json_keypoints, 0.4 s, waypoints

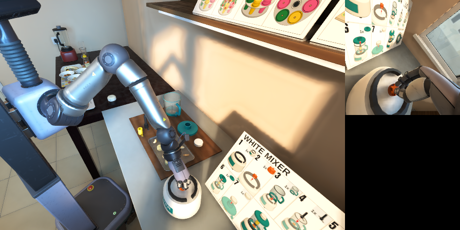R 209 -593 130, 1 -1 -100, -41 -91 0, 0, tips 12 33 103, 20 45 105, 5 45 104, -8 34 52. Base. Camera -84 -776 726, 62 48 -62, 61 -79 -1
{"arm": {"points": [208.4, -592.5, 249.6, 213.2, -584.1, 129.6, 204.9, -602.6, 129.7], "thumb": [12.4, 32.6, 103.5], "index": [19.9, 45.5, 104.6], "middle": [5.4, 45.4, 104.2], "ring": [-8.2, 33.9, 52.2]}, "base": [0.0, 0.0, 0.000]}

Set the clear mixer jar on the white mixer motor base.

{"arm": {"points": [208.3, -592.5, 271.5, 215.1, -579.8, 151.4, 202.8, -606.9, 151.5], "thumb": [13.0, 26.4, 103.8], "index": [19.9, 52.8, 105.0], "middle": [5.7, 53.0, 105.1], "ring": [-8.2, 34.1, 54.7]}, "base": [0.0, 0.1, 0.000]}
